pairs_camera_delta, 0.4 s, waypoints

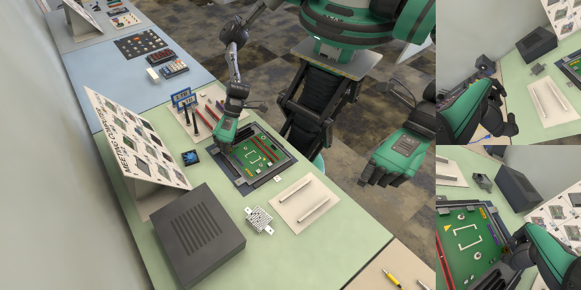R 41 17 845, 3 62 79, -43 72 -54, 4, tips 17 33 125, 16 60 126, 6 45 69, -10 42 62, -22 40 56. L 360 74 540, 4 61 79, 74 -55 39, 24, tips 17 -20 107, 16 -74 108, 6 -44 74, -10 -40 66, -21 -39 59. Base. Camera 703, -5 -61 -79

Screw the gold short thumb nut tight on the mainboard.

R: position x=+1 y=+0 z=+0 grip=+6 thumb thumb_x=-7 thumb_y=-4 thumb_z=+0 index index_x=+6 index_y=+3 index_z=+0 middle middle_x=+0 middle_y=+0 middle_z=-1 ring ring_x=+0 ring_y=+0 ring_z=+0 little little_x=+0 little_y=+0 little_z=+0 | L: position x=+0 y=+0 z=+0 grip=+1 thumb thumb_x=+0 thumb_y=+0 thumb_z=+0 index index_x=+0 index_y=+0 index_z=+0 middle middle_x=+0 middle_y=+0 middle_z=+0 ring ring_x=+0 ring_y=+0 ring_z=+0 little little_x=+0 little_y=+0 little_z=+0 | base forward=+0 left=+0 turn_left=+0.0
